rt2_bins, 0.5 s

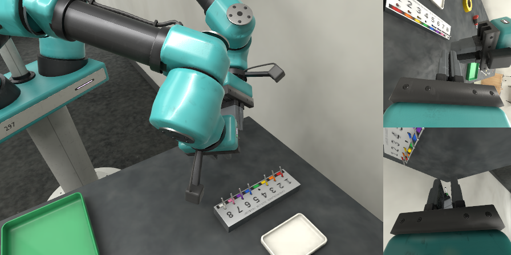R 816 -25 102, -1 53 -85, -90 -37 -22, 17. L 813 30 118, 43 -73 -54, -34 -68 65, 2. Camera 995 -351 467, -46 62 -64, 83 56 -6

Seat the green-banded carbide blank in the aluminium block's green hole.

0 90 47 148 128 128 128 209 162 111 115 202 120 116 255
